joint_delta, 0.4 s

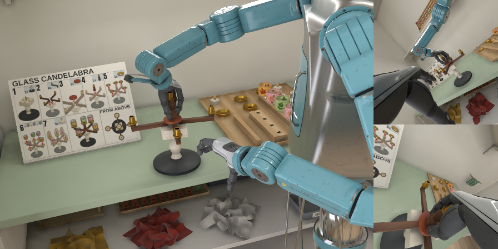R joints 79 11 -93 61 67 -113 158, 507 -183 187, 0 -1 -100, -32 -95 0, 23, tips 11 27 124, 24 66 125, 7 65 125. L joints -24 29 -13 133 45 -32 -27, 325 114 173, 39 -37 -84, -62 57 -54, 96, tips 15 12 123, 21 -106 124, 4 -106 125. Torso joints 418. Base. Camera 171 1050 763, 21 -87 -44, -98 -19 -8

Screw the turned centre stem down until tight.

R531593426731398597309511t502494500i500506500m500506500 L500501498497501503498500 T501 B500500500
